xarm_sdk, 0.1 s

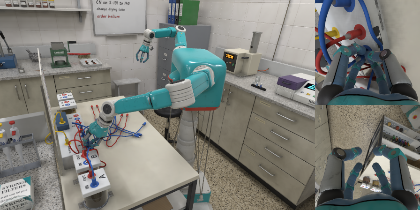R 327 -445 245, 30 0 -96, 1 100 0, 34, tips 0 -24 124, 24 0 123, 0 24 123, -24 0 123. L 576 442 84, 53 -3 -85, -61 -71 -35, 3, tips 0 2 119, 13 0 121, 0 -15 121, -6 0 121. Base. Camera 366 1202 649, -10 -89 -44, -99 10 4
right.set_servo_cartesian([326.9, -444.7, 244.8, 179.8, 17.2, 179.5])
right.set_gripper_position(228)
right.move_thumb(0.0, -23.6, 123.7)
right.move_index(23.5, 0.0, 123.3)
right.move_middle(0.0, 23.5, 123.1)
right.move_ring(-23.5, 0.0, 123.3)
left.set_servo_cartesian([576.1, 441.9, 83.6, -157.7, -23.3, -49.6])
left.set_gripper_position(22)
left.move_thumb(0.0, 1.6, 118.8)
left.move_index(13.1, 0.0, 120.7)
left.move_middle(0.0, -15.0, 120.5)
left.move_ring(-5.9, 0.0, 120.9)
base.move(0.0, 0.0, 0.0)

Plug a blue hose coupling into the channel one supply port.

right.set_servo_cartesian([330.2, -443.2, 244.7, 179.9, 17.0, 179.6])
right.move_index(23.8, 0.0, 123.5)
right.move_middle(0.0, 23.7, 123.5)
right.move_ring(-23.8, 0.0, 123.5)
left.set_servo_cartesian([575.4, 441.3, 77.4, -156.8, -22.7, -49.9])
left.set_gripper_position(0)
left.move_thumb(0.0, -25.0, 92.0)
left.move_index(-26.8, 0.0, 77.9)
left.move_middle(0.0, 25.8, 78.9)
left.move_ring(33.0, 0.0, 72.2)
